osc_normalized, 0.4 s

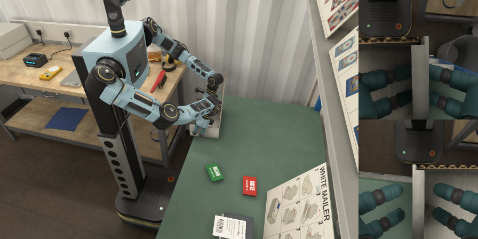R 362 35 885, -37 -5 -93, -6 100 -3, 33, tips 19 -25 109, 19 25 110, -19 26 111, -19 -25 109. L 360 273 866, -30 1 -95, -1 100 2, 7, tips 19 12 109, 19 -12 108, -19 -12 108, -19 12 109. Base. Camera 563 -888 1846, -22 71 -67, 97 25 -6

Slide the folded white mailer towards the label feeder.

[0.011, 0.007, -0.010, 0.015, -0.038, 0.000, 0.51, 0.000, 0.020, -0.004, 0.000, -0.024, -0.007, 0.000, -0.024, -0.008, 0.000, 0.019, -0.002, -0.001, 0.008, 0.039, -0.006, 0.002, 0.014, 0.92, 0.000, 0.000, 0.003, 0.000, 0.001, 0.002, 0.000, 0.004, -0.003, 0.000, 0.005, -0.001, 0.000, 0.000, 0.000]
